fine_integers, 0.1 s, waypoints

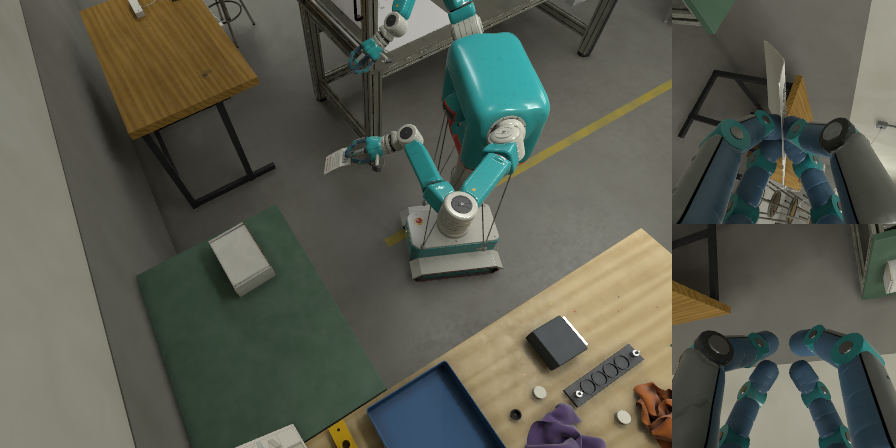R 467 -222 345, 76 14 -64, 38 70 61, 15, tips 0 -14 123, 14 0 123, 0 15 123, -15 0 123. L 529 196 334, 90 -17 -40, 41 65 64, 0, tips 0 5 123, 6 0 123, 0 -6 123, -6 0 123. Base. Camera 551 1100 1396, 4 -52 -86, -99 8 -9
46732,-22204,34482,8221,21760,5650,1538,0,-1424,12292,1415,0,12320,0,1454,12287,-1467,0,12323,52875,19602,33428,9295,17715,3780,0,0,548,12257,627,0,12296,0,-605,12342,-634,0,12254,0,0,0

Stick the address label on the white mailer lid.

46834,-22240,34410,8081,21818,5641,1606,0,-1431,12292,1423,0,12316,0,1519,12344,-1500,0,12337,53073,19495,33340,9298,17720,3779,0,0,-1343,10964,-1473,-200,10897,100,1595,10842,1663,0,10523,9282,18,-168
